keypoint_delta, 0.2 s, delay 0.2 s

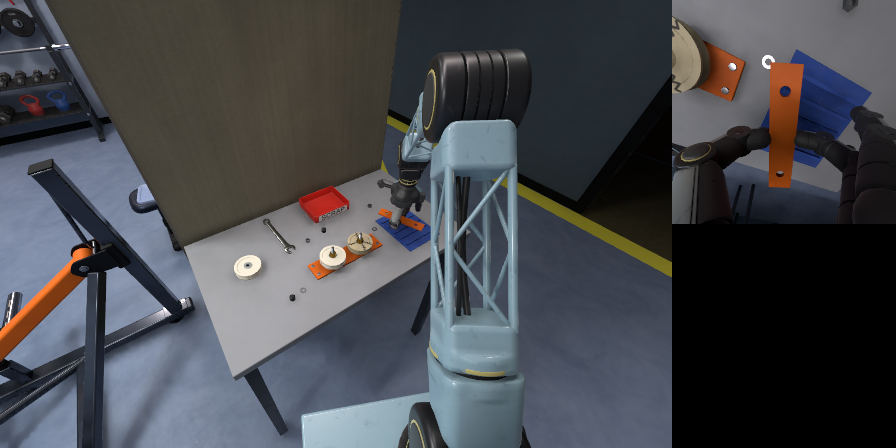R 239 716 777, 4 100 5, 54 -6 84, 26, tips 0 -28 158, 30 95 176, 0 22 160, -30 96 176. Camera 789, 0 69 73, 100 0 0

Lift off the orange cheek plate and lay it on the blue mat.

R564521536510500521511500479t500512495i500501499m500482491r500500500
